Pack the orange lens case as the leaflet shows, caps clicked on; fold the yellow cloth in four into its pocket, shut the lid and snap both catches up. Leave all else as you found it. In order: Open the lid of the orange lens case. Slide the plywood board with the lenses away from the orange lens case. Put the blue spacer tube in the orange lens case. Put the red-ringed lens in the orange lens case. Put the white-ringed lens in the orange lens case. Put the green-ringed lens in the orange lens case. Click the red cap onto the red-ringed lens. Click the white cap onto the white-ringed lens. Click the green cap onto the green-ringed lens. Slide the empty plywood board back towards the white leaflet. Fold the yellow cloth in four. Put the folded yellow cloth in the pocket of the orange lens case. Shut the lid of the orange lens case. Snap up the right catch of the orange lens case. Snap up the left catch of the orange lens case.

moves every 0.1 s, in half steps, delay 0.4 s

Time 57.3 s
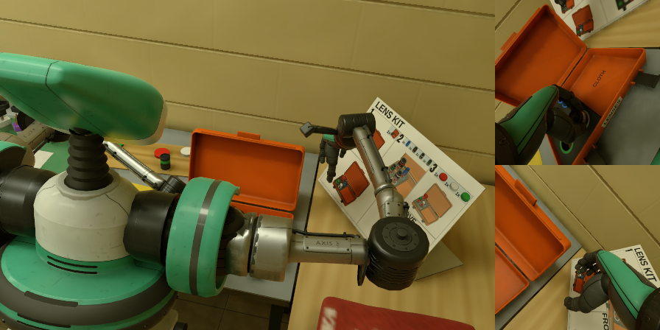C538 R564694502500600501496499600060t515509625i521584625m504584625r488585622l473587609e571656394 L491727477500600506438505422025t515472624i523437624m506429625r490458556l478459551e403661497

L500470500t500509500i500491501m500493500r500502502l500501502e500478500
L498454500t500505500i500495501m500497500r500503503l501502503
L490444509t501508500i500491501m501494500r500501506l501502505
L476444522t501503500i500496500m501499499r500500504l500501503
L453464544t500504500i500494500m501498499r500501503l500500502
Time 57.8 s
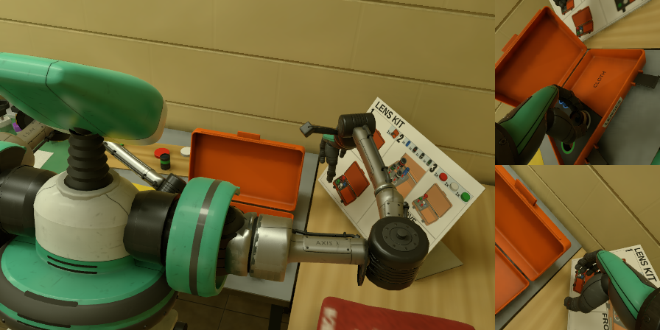C538 R564694502500600501496499600060t515509625i521584625m504584625r488585622l473587609e571656394 L491725477500600506437505422032t514476624i524433624m505425626r490458556l478459551e402658497

L430486562498500500500m500501500r500500502l500500502e402482503
L420498570r500500502
L423498574496498501500r500500502
L430498578r500500502l500500502
L438498587498500500500e408496477
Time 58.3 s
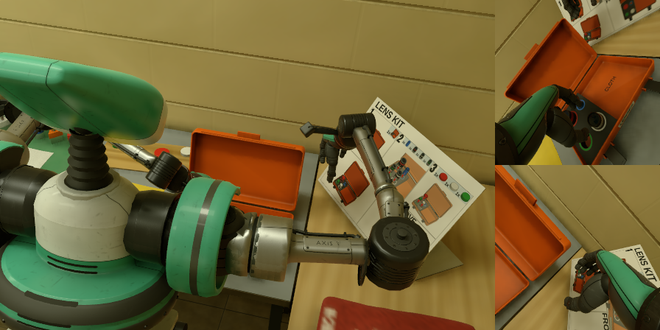C538 R564694502499600501496499600060t515509625i521584625m504584625r488585622l473587609e571656394 L486714482500600507437505422047t515484624i524424625m506420625r491460562l478461556e394653498

L446498593498500500500r499500502e427494476
L457498597498500500500l501500501e450496481
L469500602498500500500r500500501e471500489
L480500606498500499500e488500495
L484500607498498499500e500502500
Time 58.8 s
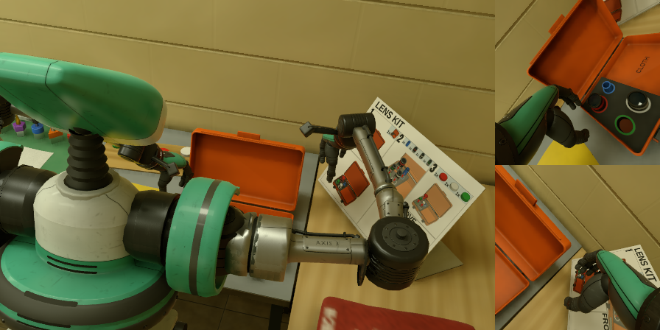C538 R564694502500600501496499600060t515509625i521584625m504584625r488585622l473587609e571656394 L466713502500600504438503422049t515485624i524421625m506421625r491460565l478461558e367652494

L488500606e509502504
L490502605498500500500
L490506603
L487524583
L485540557
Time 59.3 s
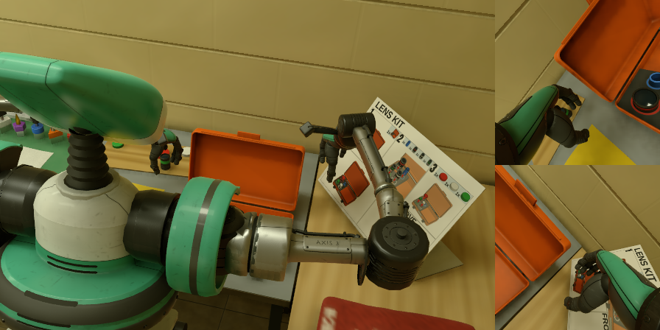C538 R564694502500600501496499600060t515509625i521584625m504584625r488585622l473587609e571656394 L458713528500600501438501422049t515485624i524421625m506421625r490460566l479461559e360651491

L488532528
L496512507
hold
hold
hold
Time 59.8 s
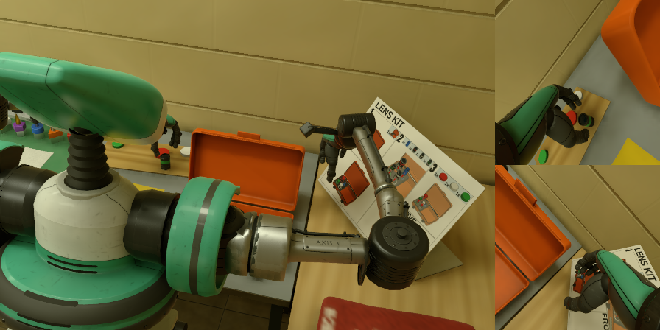C538 R564694502500600501496499600060t515509625i521584625m504584625r488585622l473587609e571656394 L455718551499600500438500422049t515485624i524421625m506421625r490460566l479461559e365655493

L500500500
L500510502i500501500m500501500
L499526504t501492500i500504500m500504499r500500499
L499538504t500498500i500502500m500502500r499500500e507512502
L499540506t500496500i500504500m500505500e511512504
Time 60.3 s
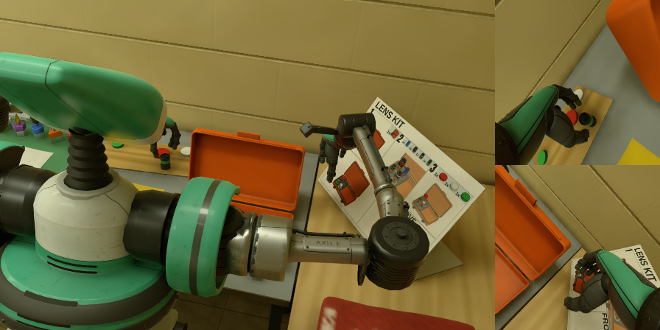C538 R564694502500600501496499600060t515509625i521584625m504584625r488585622l473587609e571656394 L454719552500600501438500422049t515485624i524421625m506421625r490460566l479461559e365656493

L499530506t500491499i500505500m500505500r500500499l500500499e507510502
L499516502t500499500i500502500m500501500r501500500l500500501
Lt500495500i500503500m500503500l500500499
Lt500503501i500499500m500500501l500500501
Lt500497500i500504500m500505500r499500500
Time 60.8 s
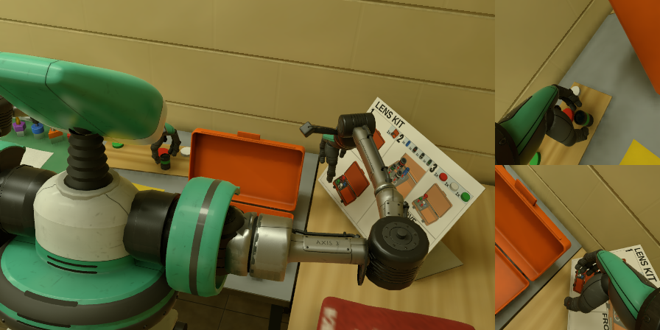C538 R564694502500600501496499600060t515509625i521584625m504584625r488585622l473587609e571656394 L454727554499600500438500422041t515481624i524425625m506425625r490460566l479461559e367658494

Lt500497500i500504500m500505500
Lt500496500m500506500
Lt500496500i500504500m500504500
Lt500498500i500501500m500501500
Lt501487497i499506499m500506498r500499498l500500498
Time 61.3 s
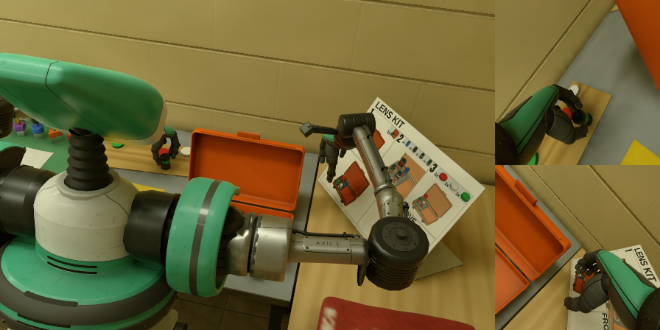C538 R564694502500600501496499600060t515509625i521584625m504584625r488585622l473587609e571656394 L454728554500600501438500422032t515477624i524429625m506429625r490460566l479461560e367659494

Lt502476492i499511497m500511495r500500497l501500497
Lt503472490i498514496m500514494
Lr500500497l501499497
Lt503472489i498516495m499516493r500500497
Lm499516494l501500498
L500500500r500500497l500500498
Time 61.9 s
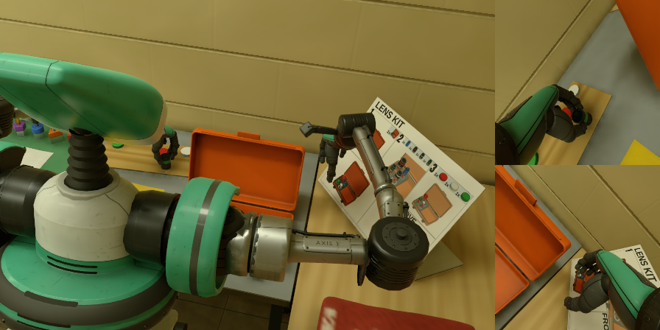C538 R564694502500600501496499600060t515509625i521584625m504584625r488585622l473587609e571656394 L454728554500600501438500422022t515471624i524433625m506434625r490460564l479461558e367659494

hold
Lr500499497l500500498
L502482500
L502448500r500499498l500499498
L504418489
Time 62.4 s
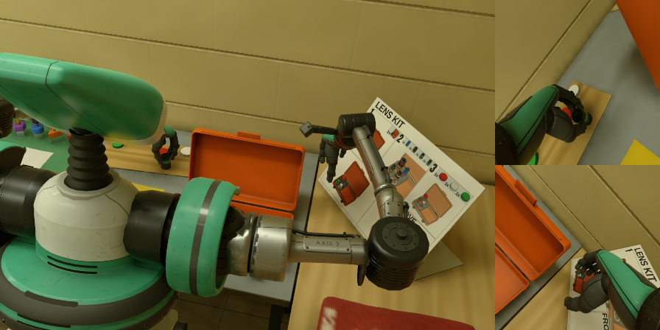C538 R564694502500600501496499600060t515509625i521584625m504584625r488585622l473587609e571656394 L454728554500600501438500422021t516471624i524434625m506435625r490460560l479460554e367659494

L507408470e484458494
L515426441r500499499l500499499e484460492
L525458414e486474493
L529486396e488486495
L529498390498500500500r500498499e498492499
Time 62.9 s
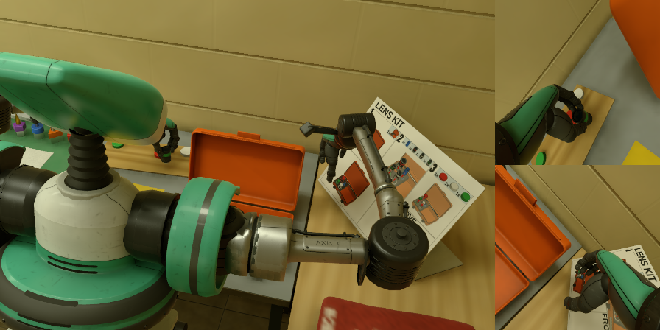C538 R564694502500600501496499600060t515509625i521584625m504584625r488585622l473587609e571656394 L455719553500600501438500422021t516471624i525434625m506435625r490459557l478459552e366656494

L529498390e504492501
L529500390e515492505
L529500390
L529498390
L529500390
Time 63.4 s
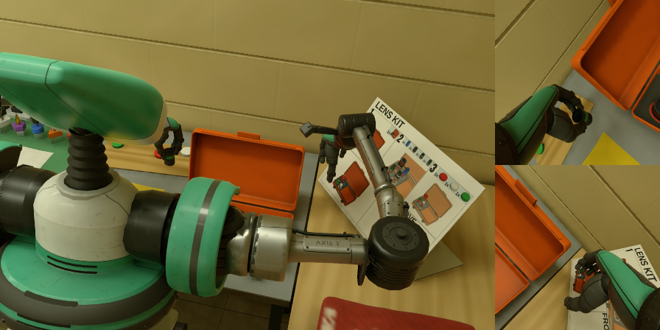C538 R564694502500600501496499600060t515509625i521584625m504584625r488585622l473587609e571656394 L461709529500600501438501422021t516471624i525434625m506435625r490457556l478458551e363649492

L530498392e548494513
L530506394e559496515
L527518399e567502513
L520538421
L511558460
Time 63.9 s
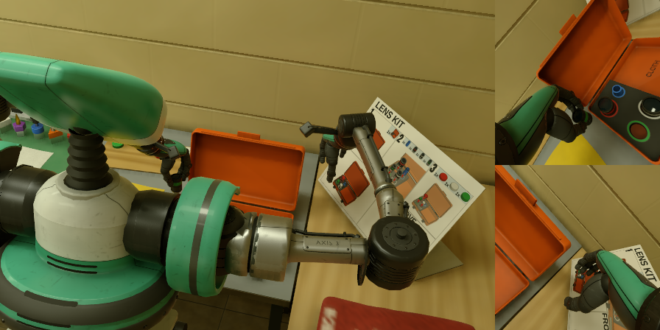C538 R564694502500600501496499600060t515509625i521584625m504584625r488585622l473587609e571656394 L469709500500600501438500422021t516471624i525434625m506435625r490457556l478458551e371648495

L503560487
L500532498
hold
hold
hold
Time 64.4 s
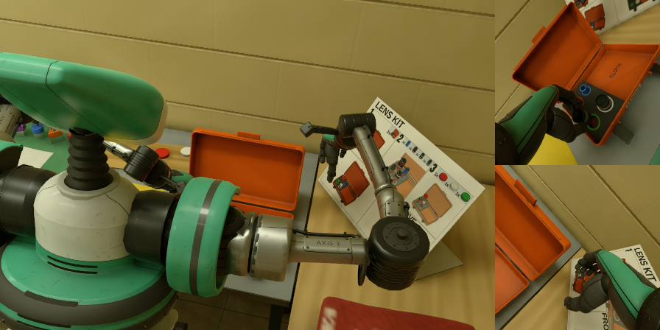C538 R564694502500600501496499600060t515509625i521584625m504584625r488585622l473587609e571656394 L475719482499600500438500422021t516471624i525434625m506435625r490457556l478458551e383653497

hold
L499500502
L497504503502500500500
L497508503
L497510503502500500500
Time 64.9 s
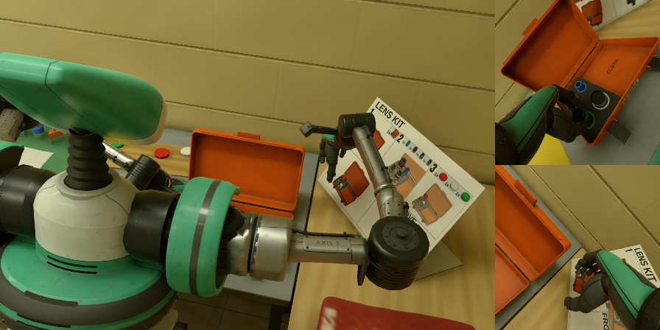C538 R564694502500600501496499600060t515509625i521584625m504584625r488585622l473587609e571656394 L475721481500600500438500422021t516471624i525434625m506435625r490457556l478458551e383654497

L499510502
L498510500
L500510500
L500510500e504498501
L500510500
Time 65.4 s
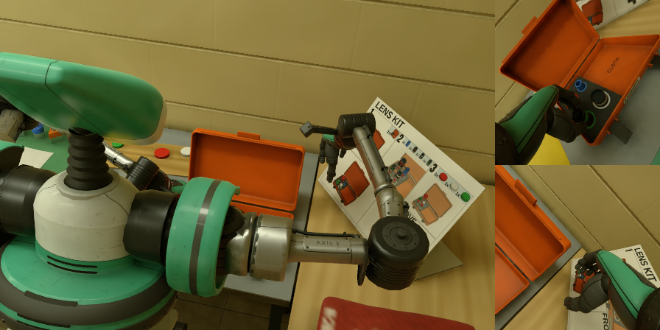C538 R564694502500600501496499600060t515509625i521584625m504584625r488585622l473587609e571656394 L474723482500600501438501422021t516471624i525434625m506435625r490457556l478458551e383655497

L500510500
L500508500
L500510500
L500510500
L500510498
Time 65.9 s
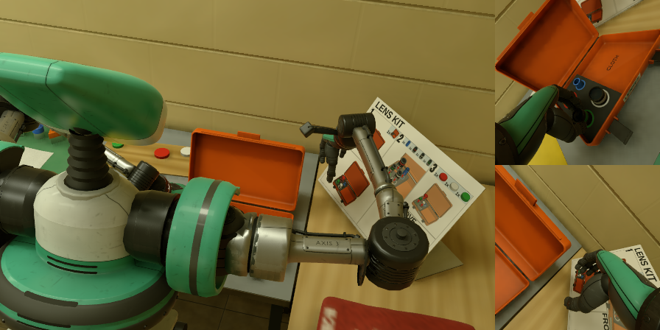C538 R564694502500600501496499600060t515509625i521584625m504584625r488585622l473587609e571656394 L474726482500600502438501422021t516471624i525434625m506435625r490457556l478458551e383656497

L500510498
L500508500
hold
hold
Lt503480493i498511497m499510496
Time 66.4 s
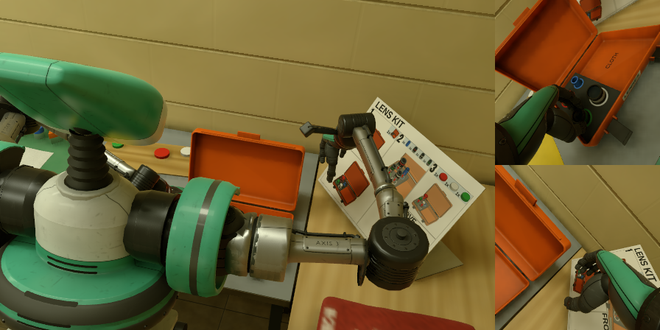C538 R564694502500600501496499600060t515509625i521584625m504584625r488585622l473587609e571656394 L474729482500600502438501422021t516471624i525434625m506435625r490457556l478458551e384658498

L500500502t501494499i499503499m500503499
L500498502t500501500i500499500m500499500
L500496502t500501500i500498500
L500492500t500501500i500498500m500498500
L500484500t500499500i500500499m500500499
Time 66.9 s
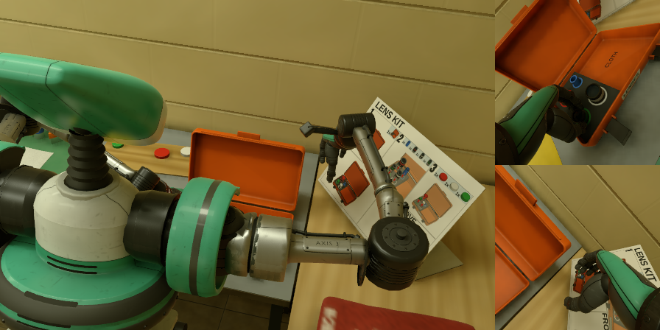C538 R564694502500600501496499600060t515509625i521584625m504584625r488585622l473587609e571656394 L474729483500600502438501422022t516471624i525434625m506435625r490457556l478458551e384658498

L500468498t500503500i500497500m500496500
L499454502r500501502l500501501
L494444516t499509500i500491501m500492500r500502504l500501504e481464496
L488446536t499503500i499497500m500498500r500504505l501503504e466462494
L477464567t500507500i499493500m500494500r500502506l501501505e446474488
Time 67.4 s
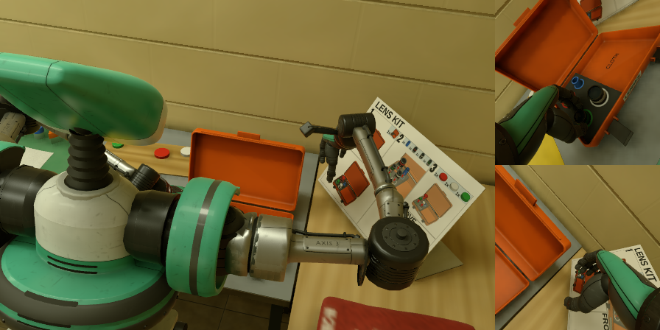C538 R564694502500600501496499600060t515509625i521584625m504584625r488585622l473587609e571656394 L474727483500600501438501422026t516474624i525432625m506433625r490457556l478458551e383657497

L469486594t500502500i499498500m500498500r500500504e431490486
L462500608t500507500i500492500m500492500r500499503l500500503e437498484
L462502610t500502500i500498500m500498500r500500502e445500484
L466500609500500500500t500507500i500493500m500493500r500500502l500500502e456500486
L468498608t500510500i500491500m500491500r500500502e471500489
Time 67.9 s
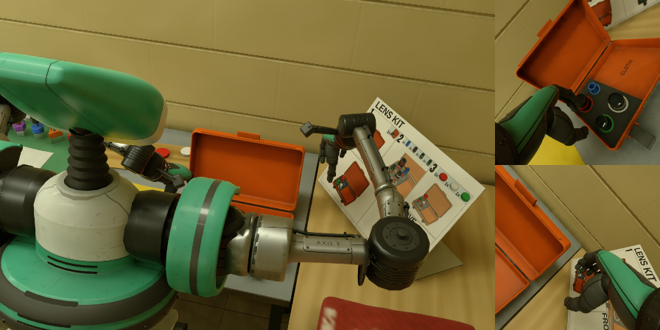C538 R564693502500600501496499600060t515509625i521584625m504584625r488585622l473587609e571655394 L470715495500600502438501422043t515482624i524423625m506424625r490460563l478461557e372649495

L471502610i500493500m500491500e482506494
L471500612i500496500e489506496
L473500611e500504500
L473500611500500500500e507502502
L473500609e516506506
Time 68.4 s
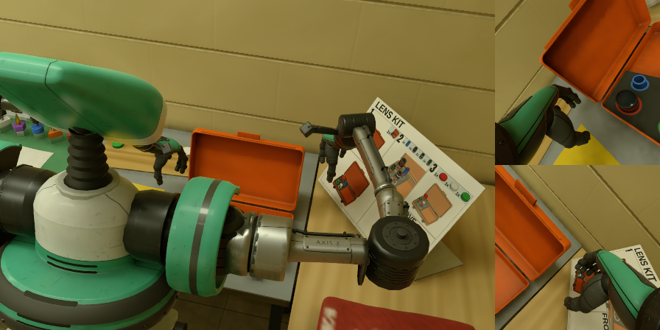C538 R564694502500600501496499600060t515509625i521584625m504584625r488585622l473587609e571655394 L462716521500600501438501422062t515491624i524413625m506415625r490460565l478461559e363650492

L475502609500498500500e523512509
L475508609e529518511
L477522600e536524512
L481544576e533532511
L487556548e529534508
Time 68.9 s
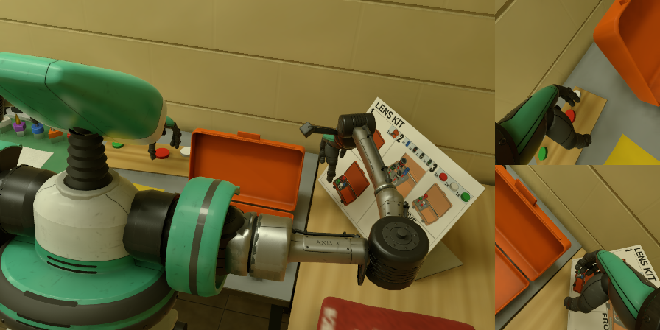C538 R564694502500600501496499600060t515509625i521584625m504584625r488585622l473587609e571655394 L454716553499600500438500422068t515495624i524412625m506412625r490460566l478461559e365652493

L493544522
hold
hold
hold
L500518500t500496500i500502500m500503500
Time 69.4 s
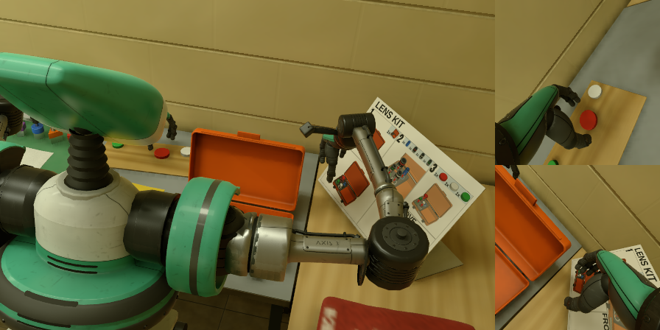C538 R564694502500600501496499600060t515509625i521584625m504584625r488585622l473587609e571656394 L449725571500600500438500422068t515495624i524412625m506412625r490460566l478461559e373659496

L500536502t500495500i500505500m500505500
L500546502t500495500m500505500
L502538501t500497500i500501500m500501500
L502524501t501487499i499505500m500506499r500500498l501500499
Lt500496500i500502500m500502500r499500500l501500500
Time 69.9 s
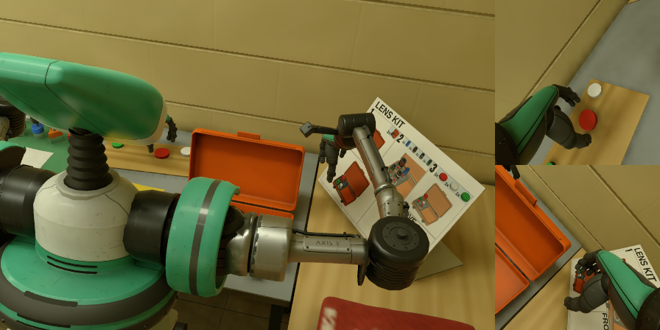C538 R564694502500600501496499600060t515509625i521584625m504584625r488585622l473587609e571656394 L449729571500600500438500421063t515492624i524414625m506414625r490460566l478461559e374661496

Lt500502500i500501500m500500501r500500501
L498502499m500498500
Lm500498500
Lm500498500
Lm500498500
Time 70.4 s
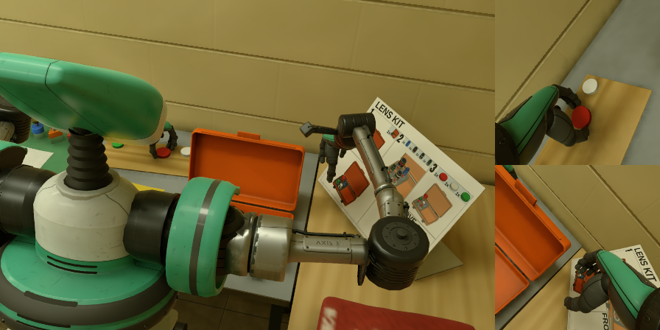C538 R564694502500600501496499600060t515509625i521584625m504584625r488585622l473587609e571656394 L450734571500600501438500421052t515485624i523417625m506419625r490460565l479461559e376664496

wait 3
L498502500498500500500t500495500i500505500m500505500
Lt500492500i500508500m500511500
L500504498498500500500t500489500i500512500m500512500
L500504498t500491499i500505499m500503499r500500499
Lt501477495i499510498m500508497r500500497l500500498
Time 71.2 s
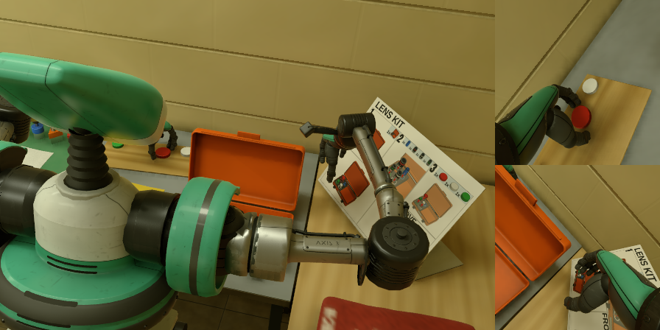C538 R564694502500600501496499600060t515509625i521584625m504584625r488585622l473587609e571656394 L449734571500600501438501421057t515489624i524417625m506417625r490460566l479461559e375664496

Lt503464488i498515496m499515494
Lt504462487i498518496m499518494r500500497l500500497
Lt504462486i498521495m499521493r500500497
Li498522495l501499498
Lr500500497l501499498
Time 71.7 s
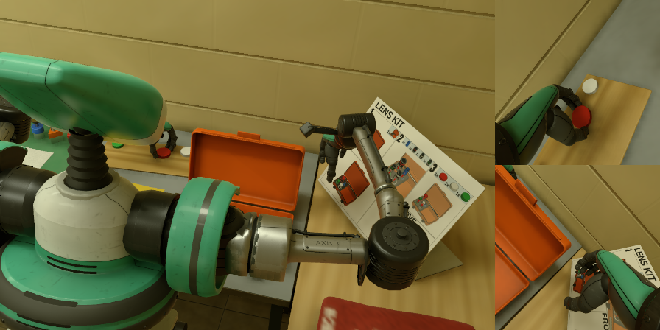C538 R564694502500600501496499600060t515509625i521584625m504584625r488585622l473587609e571656394 L450734571500600500438500421040t515479624i524424625m506424624r490460564l479460558e376664496

L498504499l500499498
Lt503464486i498521495m501518494r499500497l500500498
Lt503465488i498520496l500500498
L498500499t502466488i498519496m501517495r500499497l500499498
L500472498t502467489r500499498l500499498
L500436498t502471491i497516497m500515496
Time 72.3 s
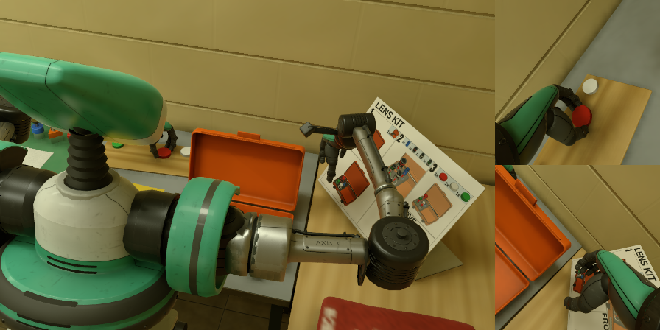C538 R564694502500600501496499600060t515509625i521584625m504584625r488585622l473587609e571656394 L450734571500600500438500421039t515479624i524424625m505426624r491460560l479459554e376664496

L505408486t502478494i497513498m500512497r500499499l500499499
L508410463t502484497i498510499m500509498e472450494
L515436433t502482496i498511498m501511497r500498499e465452490
L519468409t502476494i498513498m500513497
L522492394t502470491i498515497m500515496
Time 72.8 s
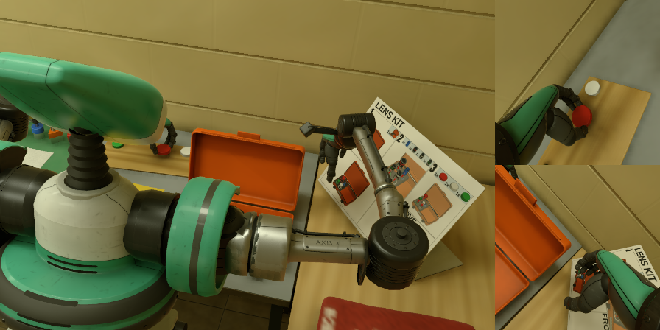C538 R564694502500600501496499600060t515509625i521584625m504584625r488585622l473587609e571656394 L449726571500600500438500421039t515479624i524424625m506425625r490459557l478458551e373659496

L523498392t503463487i498518496m500517494
L525500391t503462486i498519495m500518493
L523498392t504461486i498521495m500520493e488488495
L523498392e495488497
L525498391t504463487i498520496m499519494e500492500
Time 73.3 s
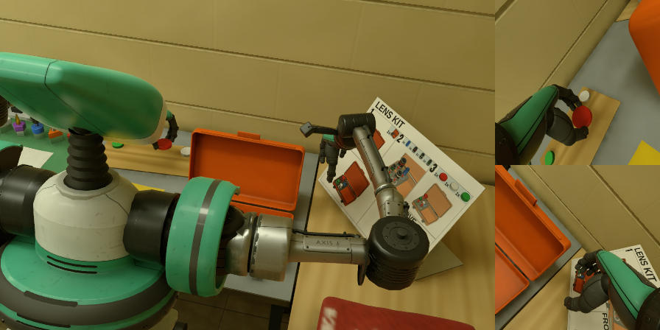C538 R564694502500600501496499600060t515509625i521584625m504584625r488585622l473587609e571655394 L453715553500600501438500421040t515480624i523425625m506426625r490457556l478458551e365652493

L537500395t503466488i498518496m499517494e520496507
L549500402t503469490i498516496m500515495e543496515
L566500414t502472492i499515497m501513496e562498520
L575500427t502474493i499514497e581500522
L576506439t502475494i498513498m501511497
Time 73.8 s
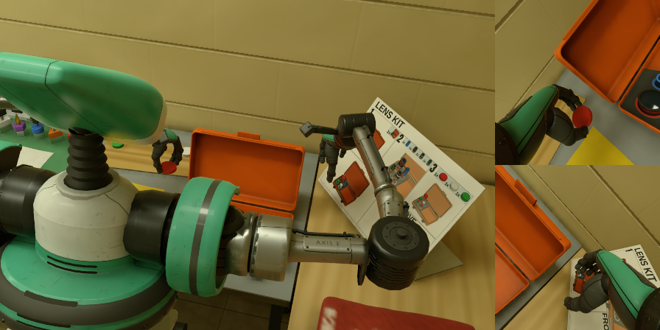C538 R564694502500600501496499600060t515509625i521584625m504584625r488585622l473587609e571656394 L461715522500600500438500421039t515480624i524425625m506426625r490457556l478458551e363649492

L560516457t502476494i498512498
L534510478t502479495i498510498m500509497
Lt501483497i499508499m500508498
Lt501481496i498510498m500509497
L498500499t502477495i498512498m500511497
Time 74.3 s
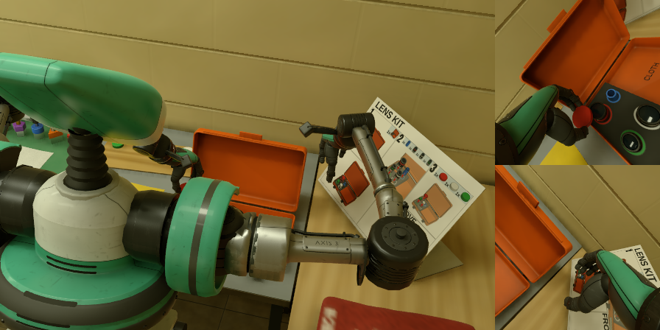C538 R564694502500600501496499600060t515509625i521584625m504584625r488585622l473587609e571656394 L478716503500600500438500421040t515480624i524425626m506426625r490457556l478458551e381650497

L500502500t502475494m500512497
L502508501500500498500t502474493i498513497m500512496
L502514501501500498500
L500516500
L500516500t503474493
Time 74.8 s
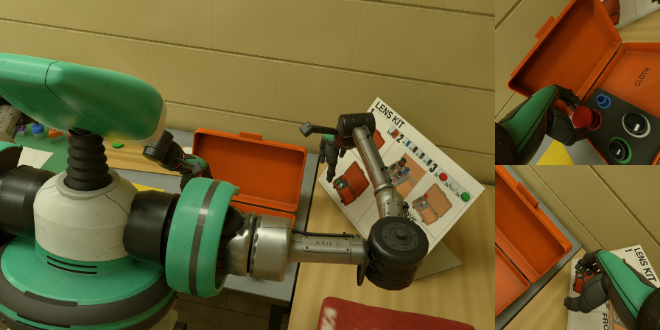C538 R564694502500600501496499600060t515509625i521584625m504584625r488585622l473587609e571656394 L481717501500600500438500422040t515481624i524425626m506426625r490457556l478458551e383651497

L500514500t503473492m500512496
L500514500m500513496
L500514500t502472492i499514497
L500516498t502468491i498516497m500515496
L500518498t503463488i498518496m500517495
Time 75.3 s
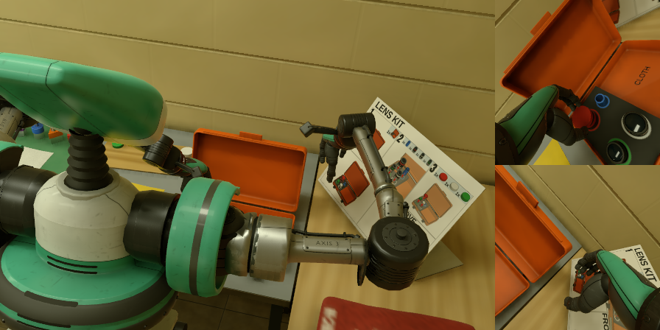C538 R564694502500600501496499600060t515509625i521584625m504584625r488585622l473587609e571656394 L481720502501600500438501422040t515480624i523425625m506426625r490457556l478458551e383653497

L500520498t504460485i498520495m500518494e506504501
L500518498t504462487i498519496m500517495e502502500
Lt504466489i498517496m499515495e502502500
Lt504470491i498516497m499514496
Lt504472492i498515497m500513496
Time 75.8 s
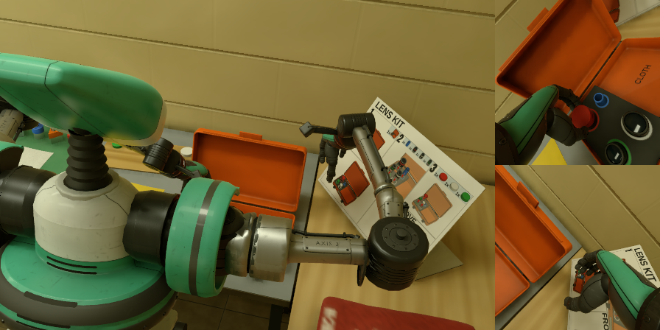C538 R564694502500600501496499600060t515509625i521584625m504584625r488585622l473587609e571656394 L481722502502600501438502422039t515480624i524425625m506427625r490457556l478458551e383654497

Lt503479495i498511498m500509497
L498504499t501493499i499504499m500503499
L498498499t500501500i500499500m499500500
L498496499t500501500i500499500m500499500
L498496500t500501500i500499500m500499500
L500492500t500501500i500498500m500498500
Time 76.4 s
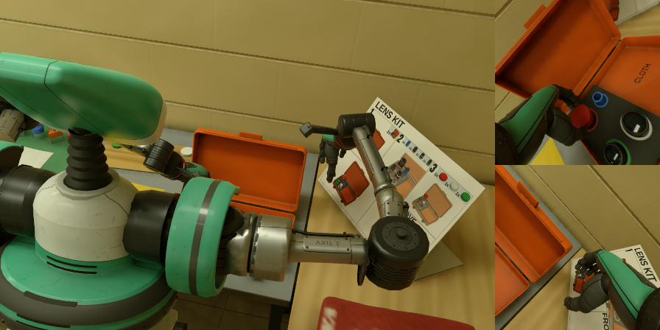C538 R564694502500600501496499600060t515509625i521584625m504584625r488585622l473587609e571656394 L481723502501600501438501422038t514479624i524425625m506427625r490457556l478458551e383654497

L500484500t500506500i500495500m500495500r500501501l500501501
L500470500t501510500i500491500m501491500r500501502l501502504
L494458499t501507500i500493500r500502506l500501503
L469454499i500498500m501497500r500501504l501502505e466472494
L438462500500502500500i500502500r500503504l500501503e433474487
